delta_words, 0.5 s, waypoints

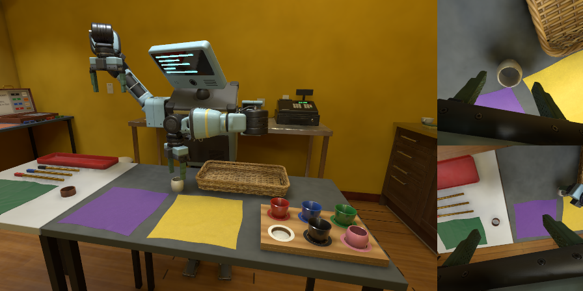R -445 29 923, 0 100 0, 99 0 -13, 110. L -167 359 837, 1 100 0, 66 0 -75, 80. Base. Camera 435, 0 27 96, 100 -1 0

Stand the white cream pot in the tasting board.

R right 0 L left 1 down 45 tipaway 0
